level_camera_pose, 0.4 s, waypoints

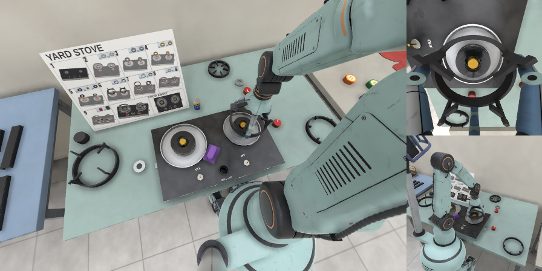R 188 527 317, 1 100 1, 23 -1 97, 142, tips 0 -83 145, 71 40 146, -69 40 147. Base. Head -17 66. Camera 664, 0 91 41, 100 0 0
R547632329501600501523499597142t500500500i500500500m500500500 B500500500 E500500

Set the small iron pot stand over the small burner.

R543642327500600500522500597132t500552503i435459495m562462495 E499499
